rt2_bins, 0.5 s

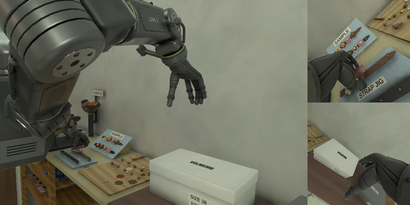R 372 -371 419, 0 0 -100, 100 0 0, 81, tips 13 -10 103, 18 89 104, 3 90 105, -11 90 102, -24 88 86. L 474 434 58, 0 0 -100, -100 1 0, 16, tips 14 -19 91, 14 -58 92, 6 -37 61, -8 -34 54, -18 -33 49. Base. Camera -104 -767 494, 68 72 -13, 73 -68 2

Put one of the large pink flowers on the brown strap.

0 128 128 128 128 128 128 0 128 128 128 128 128 128 128 128 128 128 128 128 128 128 128 128 128 128 128 128 128 207 128 128 128 128 127 127 128 128 128 128 128 128 128 128 128 128 128 128
